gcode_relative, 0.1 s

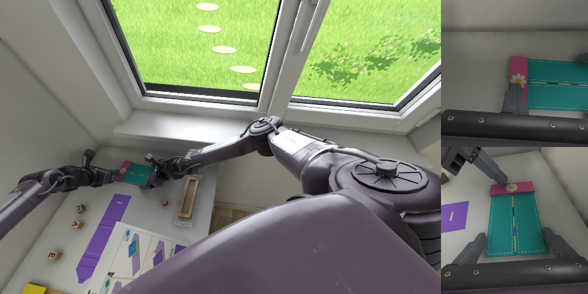R 582 66 776, 53 56 -64, 72 -69 0, 99. L 664 184 789, 41 -42 -81, -71 -70 0, 0. Base. Camera 121 -36 1473, 51 -30 -81, -50 -86 0

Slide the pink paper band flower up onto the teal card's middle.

T1 G91 G1 X1.2 Y1.8 Z0.2 A0.0 B0.0 C0.0 S95.0
T2 G91 G1 X0.8 Y-0.2 Z-0.3 A0.0 B0.1 C0.3 S0.0
